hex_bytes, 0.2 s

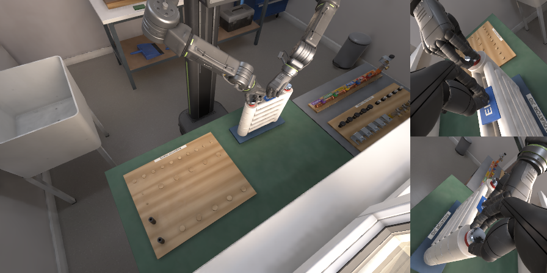R 209 612 581, 0 100 0, 89 0 45, 21, tips 8 22 104, 21 53 105, 4 59 106, -8 35 47, -18 35 43. L 297 626 621, 0 100 0, 76 1 65, 0, tips 13 -36 103, 19 -40 105, 5 -36 102, -8 -36 47, -18 -35 43. Base. Camera 1642, 2 84 54, 100 -2 0

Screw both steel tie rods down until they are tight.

7F87FF8018018037E2BAA7B675F8298148508177FE86781E8017F08037FC7F3801800800800800800800FFC800800800800800800800800800800800800800800800800800800
